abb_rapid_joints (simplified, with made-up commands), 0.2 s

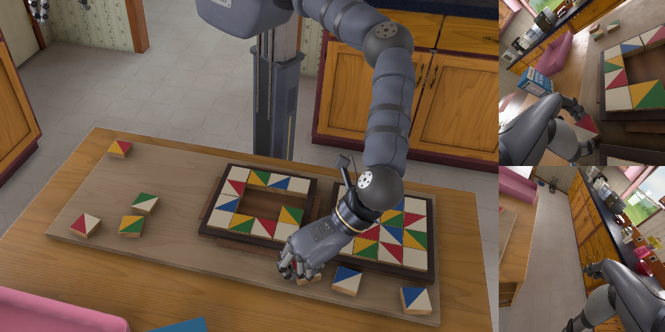R joints 101 49 -79 124 71 -92 73, 484 -157 263, 0 0 -100, 100 0 0, 96, tips 15 -12 123, 21 106 124, 4 106 125, -13 107 122, -28 104 102. L joints 79 81 -102 50 142 -57 -77, 461 666 35, 0 0 -100, -89 45 0, 40, tips 15 -19 124, 24 -74 125, 7 -74 125, -10 -40 64, -21 -39 58. Torso joints 758. Base. Camera 873 974 754, -49 -55 -68, -75 67 0
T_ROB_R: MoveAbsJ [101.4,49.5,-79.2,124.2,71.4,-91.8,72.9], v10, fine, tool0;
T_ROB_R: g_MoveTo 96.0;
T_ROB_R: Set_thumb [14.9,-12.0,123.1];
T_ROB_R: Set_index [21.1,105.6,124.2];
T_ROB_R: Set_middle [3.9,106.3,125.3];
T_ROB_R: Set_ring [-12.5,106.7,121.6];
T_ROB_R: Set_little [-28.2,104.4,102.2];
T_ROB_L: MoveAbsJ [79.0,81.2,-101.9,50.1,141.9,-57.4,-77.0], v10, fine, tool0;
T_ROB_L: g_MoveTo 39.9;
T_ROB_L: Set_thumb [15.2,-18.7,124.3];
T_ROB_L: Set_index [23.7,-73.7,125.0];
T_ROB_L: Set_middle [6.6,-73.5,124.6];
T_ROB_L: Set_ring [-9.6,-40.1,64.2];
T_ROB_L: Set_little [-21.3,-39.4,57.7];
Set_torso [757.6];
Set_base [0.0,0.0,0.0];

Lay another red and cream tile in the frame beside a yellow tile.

T_ROB_R: MoveAbsJ [101.4,49.6,-79.2,124.3,71.4,-91.8,72.9], v10, fine, tool0;
T_ROB_L: MoveAbsJ [80.7,82.3,-101.2,51.6,139.4,-58.3,-75.1], v60, fine, tool0;
T_ROB_L: g_MoveTo 24.9;
T_ROB_L: Set_thumb [16.2,-38.7,120.3];
T_ROB_L: Set_index [23.1,-63.9,123.4];
T_ROB_L: Set_middle [5.6,-62.5,122.6];
T_ROB_L: Set_ring [-9.6,-40.1,61.2];
T_ROB_L: Set_little [-20.3,-40.4,54.7];
